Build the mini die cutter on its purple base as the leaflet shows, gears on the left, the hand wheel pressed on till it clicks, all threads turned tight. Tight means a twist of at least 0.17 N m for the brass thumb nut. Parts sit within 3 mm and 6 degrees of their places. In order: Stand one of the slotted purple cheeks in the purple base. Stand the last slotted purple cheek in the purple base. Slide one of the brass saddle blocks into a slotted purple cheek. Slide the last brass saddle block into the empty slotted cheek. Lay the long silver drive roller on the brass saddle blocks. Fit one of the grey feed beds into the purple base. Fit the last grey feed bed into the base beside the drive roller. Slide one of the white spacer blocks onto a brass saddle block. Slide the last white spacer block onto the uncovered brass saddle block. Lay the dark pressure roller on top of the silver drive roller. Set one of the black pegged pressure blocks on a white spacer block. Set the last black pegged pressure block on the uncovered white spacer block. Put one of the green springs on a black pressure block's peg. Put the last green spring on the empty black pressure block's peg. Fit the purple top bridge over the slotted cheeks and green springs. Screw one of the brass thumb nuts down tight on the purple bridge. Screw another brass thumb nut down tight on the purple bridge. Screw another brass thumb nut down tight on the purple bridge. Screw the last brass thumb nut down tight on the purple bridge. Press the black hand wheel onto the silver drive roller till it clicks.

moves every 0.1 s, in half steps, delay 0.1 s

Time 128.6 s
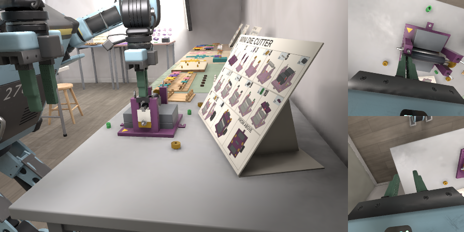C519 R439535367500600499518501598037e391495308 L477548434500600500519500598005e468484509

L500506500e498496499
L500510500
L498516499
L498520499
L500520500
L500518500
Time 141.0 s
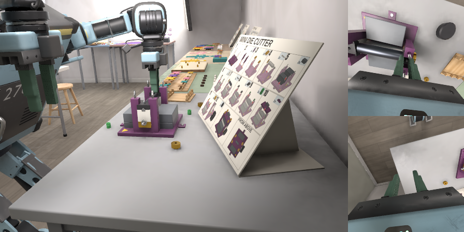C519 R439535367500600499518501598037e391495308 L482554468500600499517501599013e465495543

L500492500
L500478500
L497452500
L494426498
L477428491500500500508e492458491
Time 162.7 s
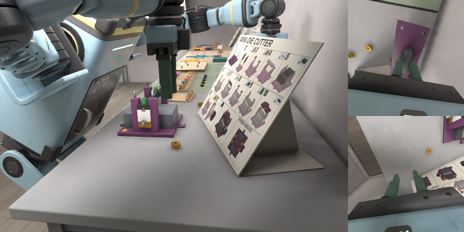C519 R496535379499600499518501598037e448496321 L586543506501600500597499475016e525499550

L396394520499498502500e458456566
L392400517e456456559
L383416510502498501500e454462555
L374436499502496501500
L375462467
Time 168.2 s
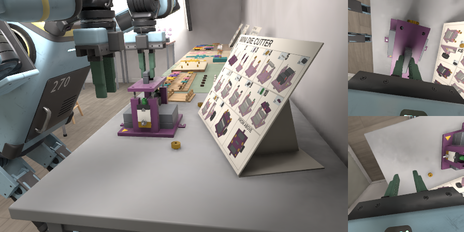C519 R463535385500600499518501598037e415495327 L479538451500600499598500482016e492482527

hold
hold
L499508502
L500504503
L499502502
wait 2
L498502499
hold
L500502497
L501502498
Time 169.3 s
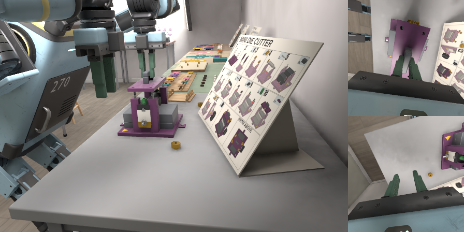C519 R463535385500600499518501598037e415495327 L479538451500600500598500482016e492482527

L503502500
hold
L503502502
L502502504
L499502504
hold
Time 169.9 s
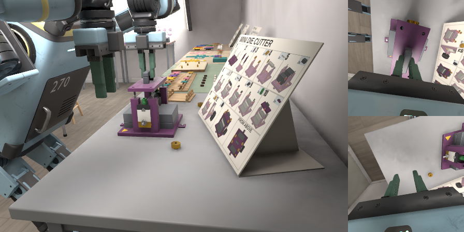C519 R463535385500600499518501598037e415495327 L479539451500600499598500482016e492482527

L494502501
L496500499
L495500496
L496500495502498501500
L499502494
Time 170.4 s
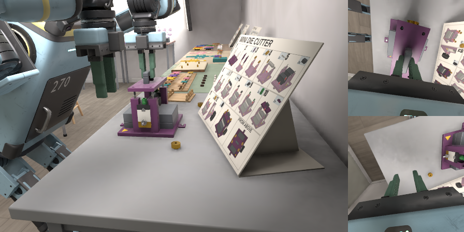C519 R463535385500600499518501598037e415495327 L479539451500600499598500482016e492482527

L501502496
L502502497
hold
L502502501
hold
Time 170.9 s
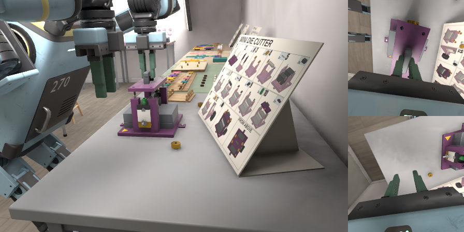C519 R463535385500600499518501598037e415495327 L480539451500600500599500483016e492482527

L498496503
L497496500
L497496498
L498500496e498494496
L497504498
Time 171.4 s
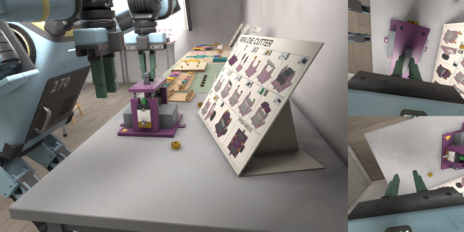C519 R463535385500600499518501598037e415495327 L479539451500600500599500483016e492482527

hold
hold
hold
L497508500
L497516500
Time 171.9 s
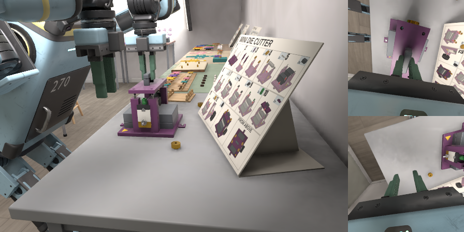C519 R463535385500600499518501598037e415495327 L479540451500600500599500483016e492482526

L497520500
L497518500
L497512498
hold
hold
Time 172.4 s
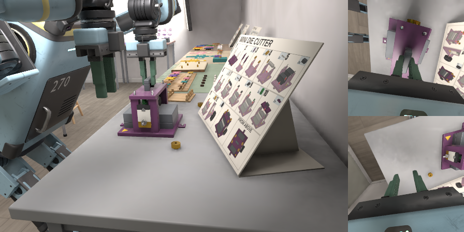C519 R463535385500600499518501598037e415495327 L480544451500600500599500483016e492484526

L497504500499500502514
hold
hold
L500500500500500500500
L500490500
L500474500
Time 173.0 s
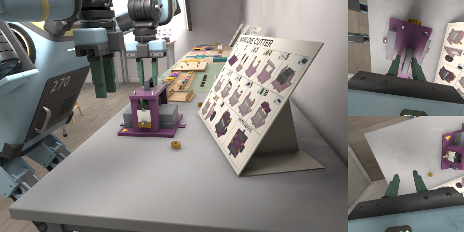C519 R463535385500600499518501598037e415495327 L479544451500600500599500483030e493485526

L503456502500498500500
L507440508500494500500e487468510
L521448523500480500503e487468525
L539470541500458500500
L557490560500440500503
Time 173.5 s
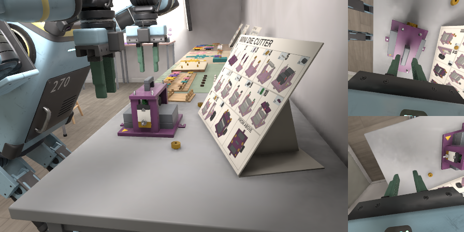C519 R463535385500600499518501598037e415495327 L481533453500600500599500490033e490479529

L571500572500428500500
L578506580500422500503e488500576
L578514580501420498500e486502572
L576536579501420498503e491518566
L576566582502420501500e495532561
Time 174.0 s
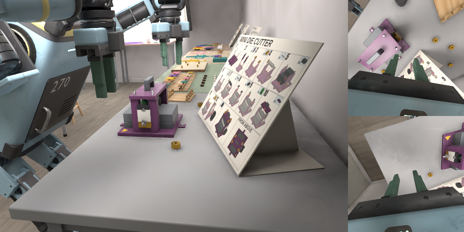C519 R463535385500600499518501598037e415495327 L499533472500600499585500552039e488479548

L576584579502422501503e495538556
L574590578500424500500e498542546
L563592566501434498500e499542539
L547594550501450498500e503542522
L529582529501470498500
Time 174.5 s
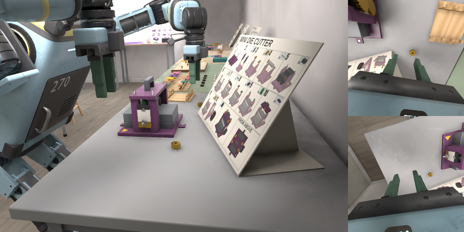C519 R463535385500600499518501598037e415495327 L519554493500600500531500595045e487489562

L513560512498488499500
L503536502
L498516499
hold
hold
